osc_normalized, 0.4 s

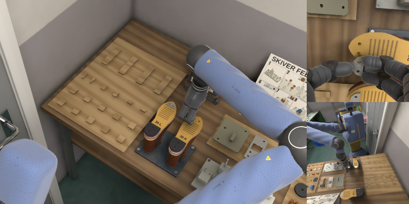R 713 -327 156, 0 1 -100, -96 28 0, 14, tips 0 -20 159, 15 17 160, -15 17 160. Base. Camera -167 -329 1384, 58 10 -81, 28 -96 8

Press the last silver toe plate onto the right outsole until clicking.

[-0.004, -0.016, -0.004, -0.005, 0.004, 0.000, 1.00, 0.000, 0.000, 0.000, 0.000, 0.000, 0.000, 0.000, 0.000, 0.000, 0.000, 0.000, 0.000]
